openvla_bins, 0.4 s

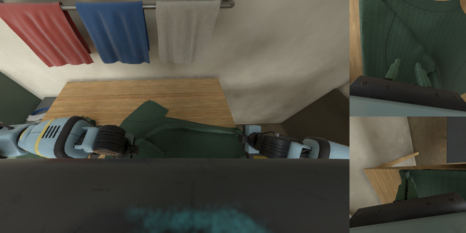R 319 84 583, -1 -7 100, 3 100 7, 4. L -181 171 508, 0 50 87, -1 -87 50, 40. Base. Head 0 57. Camera 1351, 0 -54 -84

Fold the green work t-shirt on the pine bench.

128 113 126 107 128 128 8 132 94 134 119 129 129 93 128 128 128 128 128
